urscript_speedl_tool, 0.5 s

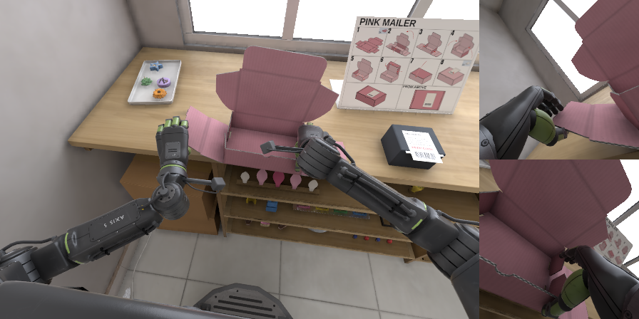R 177 508 418, 8 96 26, 21 -27 94, 96, tips 15 -10 123, 21 106 124, 1 106 125, -12 107 122, -28 103 103. L -154 464 438, -10 58 81, 5 81 -58, 31, tips 14 -23 124, 21 -69 125, 4 -70 125, -12 -70 122, -28 -72 109. Base. Head 8 53. Camera 1370, 0 80 60, 100 0 0

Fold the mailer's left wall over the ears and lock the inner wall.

speedl(in_tool([0.000, 0.001, -0.001, 0.00, 0.01, -0.01]), a=5) # right
rq_move(25) # right
set_thumb([0.000, 0.000, 0.000]) # right
set_index([0.000, 0.000, 0.000]) # right
set_middle([0.004, 0.001, -0.001]) # right
set_ring([0.000, 0.000, 0.000]) # right
set_little([0.000, 0.000, 0.000]) # right
speedl(in_tool([0.119, -0.052, -0.064, -0.18, 0.02, 0.01]), a=5) # left
rq_move(212) # left
set_thumb([0.000, -0.012, -0.001]) # left
set_index([0.000, 0.006, -0.001]) # left
set_middle([0.000, 0.002, -0.001]) # left
set_ring([0.000, 0.004, 0.000]) # left
set_little([0.000, 0.001, 0.000]) # left
set_base([0.000, 0.000, 0.000])
set_head([0.00, 0.00])
